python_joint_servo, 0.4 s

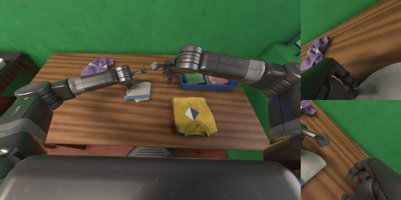R joints 81 37 -81 121 47 -85 73, 450 -76 154, 0 1 -100, 99 17 0, 34, tips 15 22 124, 24 71 125, 6 72 125, -10 40 66, -21 39 59. L joints 64 35 -82 103 32 -88 93, 498 151 18, -5 -3 -100, -91 -42 6, 0, tips 14 -34 124, 23 -47 125, 6 -47 124, -10 -40 59, -21 -39 54. Torso joints 293. Base. Camera 80 1 567, 50 1 -86, 2 -100 0
right.servo_j([1.406, 0.647, -1.419, 2.107, 0.826, -1.476, 1.272])
right.gripper.move(0.034)
right.move_thumb(0.015, 0.022, 0.124)
right.move_index(0.024, 0.071, 0.125)
right.move_middle(0.006, 0.072, 0.125)
right.move_ring(-0.010, 0.040, 0.066)
right.move_little(-0.021, 0.039, 0.059)
left.servo_j([1.124, 0.615, -1.430, 1.793, 0.564, -1.533, 1.619])
left.gripper.move(0.000)
left.move_thumb(0.014, -0.034, 0.124)
left.move_index(0.023, -0.047, 0.125)
left.move_middle(0.006, -0.047, 0.124)
left.move_ring(-0.010, -0.040, 0.059)
left.move_little(-0.021, -0.039, 0.054)
torso.move(0.293)
base.move(0.000, 0.000, 0.000)

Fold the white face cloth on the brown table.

right.move_index(0.024, 0.072, 0.126)
right.move_ring(-0.010, 0.040, 0.065)
left.servo_j([1.133, 0.632, -1.429, 1.825, 0.550, -1.543, 1.615])
left.move_thumb(0.019, -0.069, 0.108)
left.move_index(0.018, -0.031, 0.117)
left.move_middle(0.004, -0.031, 0.115)
left.move_ring(-0.010, -0.041, 0.057)
left.move_little(-0.021, -0.040, 0.052)
